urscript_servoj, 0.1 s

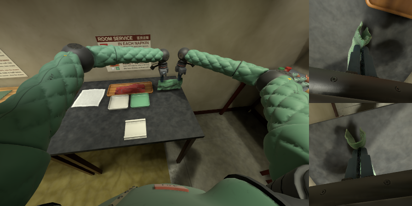R joints 79 47 -82 88 82 -89 -50, 878 -316 934, 0 0 -100, -100 -1 0, 4. L joints 94 6 -105 71 98 -77 -26, 876 -166 934, 1 0 -100, 100 1 1, 5. Torso joints 678. Base. Head -7 46. Camera 147 -15 1438, 68 -8 -73, -12 -99 0
servoj([1.3862, 0.8137, -1.4344, 1.5317, 1.4378, -1.5583, -0.8723]) # right
rq_move(245) # right
servoj([1.6341, 0.0999, -1.8264, 1.2333, 1.7018, -1.3433, -0.4504]) # left
rq_move(245) # left
set_torso([0.678])
set_base([0.000, 0.000, 0.0000])
set_head([-0.1217, 0.7997])

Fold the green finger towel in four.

servoj([1.3866, 0.8136, -1.4351, 1.5316, 1.4366, -1.5592, -0.8726]) # right
rq_move(255) # right
servoj([1.6345, 0.0998, -1.8271, 1.2334, 1.7015, -1.3442, -0.4498]) # left
rq_move(255) # left
set_base([0.000, 0.000, -0.0002])
set_head([-0.1229, 0.7996])
